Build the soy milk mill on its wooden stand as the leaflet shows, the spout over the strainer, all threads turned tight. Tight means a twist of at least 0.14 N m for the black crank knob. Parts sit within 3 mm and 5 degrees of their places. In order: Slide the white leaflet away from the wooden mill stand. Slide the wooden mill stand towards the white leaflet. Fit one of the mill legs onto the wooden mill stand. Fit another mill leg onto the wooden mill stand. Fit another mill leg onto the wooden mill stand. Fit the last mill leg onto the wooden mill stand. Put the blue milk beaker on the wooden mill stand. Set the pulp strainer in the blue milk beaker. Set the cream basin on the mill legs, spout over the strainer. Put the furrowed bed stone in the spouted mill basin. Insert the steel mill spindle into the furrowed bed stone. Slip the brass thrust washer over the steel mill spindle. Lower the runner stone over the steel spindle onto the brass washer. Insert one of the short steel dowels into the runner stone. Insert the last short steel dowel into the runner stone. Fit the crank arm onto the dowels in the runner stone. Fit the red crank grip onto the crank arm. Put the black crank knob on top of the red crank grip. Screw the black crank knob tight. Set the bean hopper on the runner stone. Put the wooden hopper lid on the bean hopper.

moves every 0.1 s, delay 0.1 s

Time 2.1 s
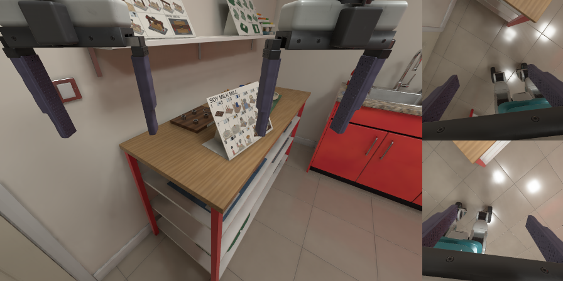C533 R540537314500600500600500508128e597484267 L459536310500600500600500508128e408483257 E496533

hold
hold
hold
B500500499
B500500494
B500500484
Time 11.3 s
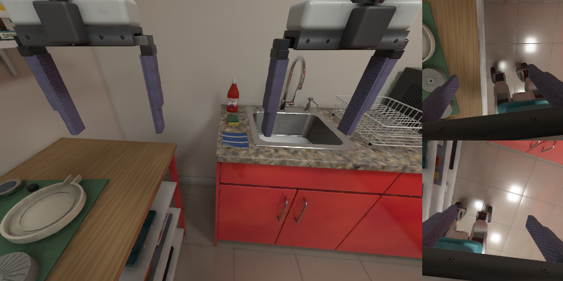C534 R547537310500600500600500498128e600484258 L467536314500600500600500498128e411482265 E501534

E617521
E637524
E645526
E641525
E624522
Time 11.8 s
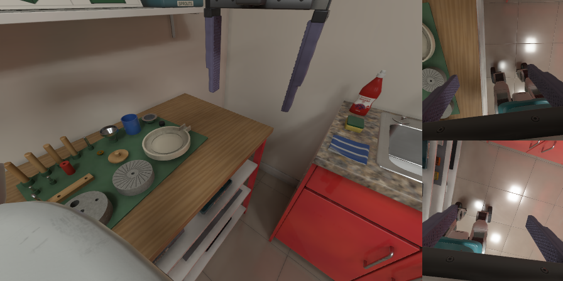C541 R590534262500600500575500434128e597481188 L531533317500600500575500434128e458479316 E542541

E597517
E563511
hold
hold
hold
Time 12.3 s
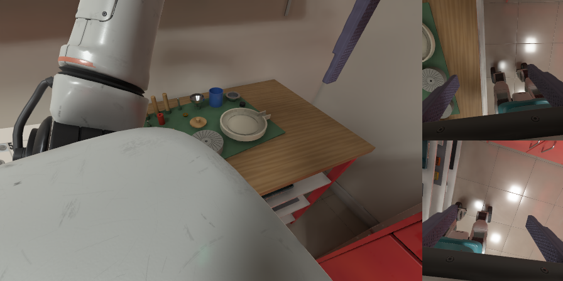C544 R596532230500600500548500412128e577480158 L560532302500600500547500412128e491478326 E562545

hold
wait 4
R499501502501501501500
R498503506503503501500
R497504509505505502500
R495504512507506503500
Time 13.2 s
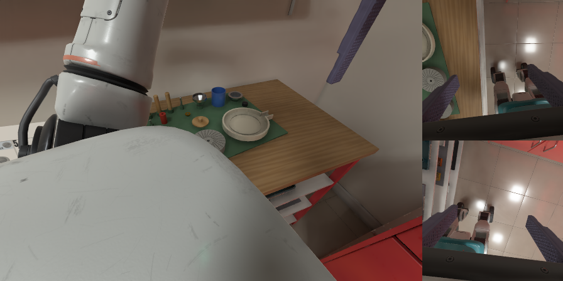C544 R595533230499600502545502411128e577480158 L560532302500600500547500412128e491478326 E562545

R494505516509508505500
R492506519510510506500
R490505522512512508500
R489502525514514509500
R487501527515517512500
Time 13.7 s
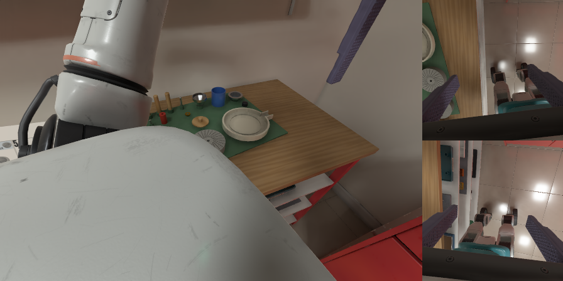C544 R591536241490597523526525406128e580484153 L560532302500600500547500412128e491478326 E562545

R486498529515519515500
R485494530516520517500e508516487
R485489530517521520500e508518485
R486484530517523524500e507518484
R488478529517524527500e506518483
